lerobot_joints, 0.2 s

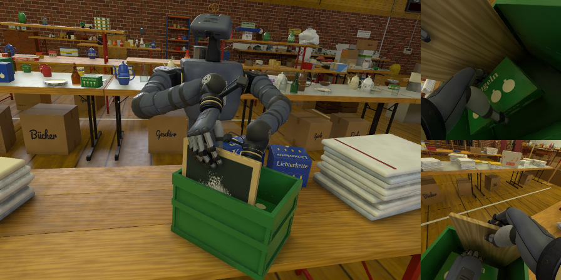R joints 81 18 -58 71 27 -85 95, 763 -130 278, 43 29 -86, 68 -73 9, 6, tips 15 38 125, 24 59 125, 3 59 129, -13 60 122, -28 61 109. L joints 84 -1 -84 40 79 -51 -12, 729 -50 113, 13 12 -98, -64 77 1, 93, tips 22 15 122, 21 -94 125, 3 -93 125, -13 -91 122, -28 -104 102. Torso joints 611. Camera 1346 -298 571, -90 22 -37, 21 98 7
{"right_j1.pos": 80.5, "right_j2.pos": 18.1, "right_j3.pos": -57.8, "right_j4.pos": 70.7, "right_j5.pos": 27.2, "right_j6.pos": -85.1, "right_j7.pos": 94.6, "right_grip.pos": 6, "right_thumb_x.pos": 15.0, "right_thumb_y.pos": 38.0, "right_thumb_z.pos": 125.2, "right_index_x.pos": 23.8, "right_index_y.pos": 59.3, "right_index_z.pos": 124.9, "right_middle_x.pos": 2.9, "right_middle_y.pos": 58.7, "right_middle_z.pos": 128.7, "right_ring_x.pos": -12.5, "right_ring_y.pos": 60.0, "right_ring_z.pos": 121.8, "right_little_x.pos": -27.8, "right_little_y.pos": 60.8, "right_little_z.pos": 109.5, "left_j1.pos": 83.7, "left_j2.pos": -0.8, "left_j3.pos": -83.8, "left_j4.pos": 39.5, "left_j5.pos": 78.6, "left_j6.pos": -51.5, "left_j7.pos": -12.4, "left_grip.pos": 97, "left_thumb_x.pos": 22.3, "left_thumb_y.pos": 14.7, "left_thumb_z.pos": 121.8, "left_index_x.pos": 21.4, "left_index_y.pos": -94.0, "left_index_z.pos": 125.0, "left_middle_x.pos": 3.3, "left_middle_y.pos": -92.8, "left_middle_z.pos": 124.9, "left_ring_x.pos": -13.2, "left_ring_y.pos": -91.4, "left_ring_z.pos": 121.9, "left_little_x.pos": -27.7, "left_little_y.pos": -104.0, "left_little_z.pos": 102.4, "t1.pos": 611.2}

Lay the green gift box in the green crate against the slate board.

{"right_j1.pos": 80.4, "right_j2.pos": 18.2, "right_j3.pos": -57.8, "right_j4.pos": 70.8, "right_j5.pos": 27.2, "right_j6.pos": -85.1, "right_j7.pos": 94.8, "right_grip.pos": 0, "right_thumb_x.pos": 16.8, "right_thumb_y.pos": 66.8, "right_thumb_z.pos": 112.6, "right_index_x.pos": 20.9, "right_index_y.pos": 43.4, "right_index_z.pos": 118.2, "right_middle_x.pos": 4.0, "right_middle_y.pos": 47.6, "right_middle_z.pos": 123.9, "right_ring_x.pos": -12.4, "right_ring_y.pos": 59.5, "right_ring_z.pos": 121.8, "right_little_x.pos": -28.0, "right_little_y.pos": 60.6, "right_little_z.pos": 109.4, "left_j1.pos": 80.7, "left_j2.pos": -2.5, "left_j3.pos": -83.5, "left_j4.pos": 36.0, "left_j5.pos": 77.5, "left_j6.pos": -48.7, "left_j7.pos": -14.5, "left_grip.pos": 82, "left_thumb_x.pos": 18.0, "left_thumb_y.pos": -6.3, "left_thumb_z.pos": 126.4, "left_index_x.pos": 21.5, "left_index_y.pos": -79.9, "left_index_z.pos": 125.8, "left_middle_x.pos": 3.8, "left_middle_y.pos": -79.5, "left_middle_z.pos": 123.7, "left_ring_x.pos": -12.1, "left_ring_y.pos": -78.7, "left_ring_z.pos": 121.4, "left_little_x.pos": -28.0, "left_little_y.pos": -104.6, "left_little_z.pos": 102.1, "t1.pos": 611.2}
